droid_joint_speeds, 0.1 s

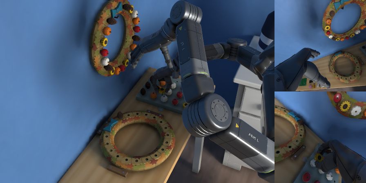R joints 65 62 -51 116 51 -82 53, 520 -297 116, -1 1 -100, 99 -12 -1, 26, tips 15 25 124, 24 65 125, 6 67 125, -10 41 58, -22 41 52. L joints 138 9 -79 70 88 -102 61, 501 -13 481, 0 0 -100, -100 0 0, 96, tips 15 12 123, 21 -106 124, 4 -106 125, -13 -107 122, -28 -104 102. Torso joints 192. Base. Camera 315 853 1139, 21 -72 -66, -97 -23 -5

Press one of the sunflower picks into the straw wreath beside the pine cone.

[0.28, -0.82, -0.18, -0.60, -0.42, -0.37, 0.25, 0.89, 0.000, 0.000, 0.000, 0.000, 0.000, 0.000, 0.000, 0.000, 0.000, 0.000, 0.000, 0.000, 0.000, 0.000, 0.000, 0.00, 0.00, 0.00, 0.00, 0.00, 0.00, 0.00, 0.00, 0.000, 0.000, 0.000, 0.000, 0.000, 0.000, 0.000, 0.000, 0.000, 0.000, 0.000, 0.000, 0.000, 0.000, 0.000, 0.000, 0.000, 0.000, 0.00]
